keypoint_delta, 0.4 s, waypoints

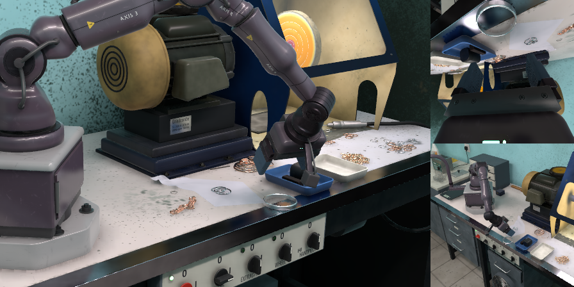R 143 440 1308, -26 78 57, -91 0 -41, 84. Camera 528, 1 30 95, 100 -3 0

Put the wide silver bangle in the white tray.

R487556484534483508520482550
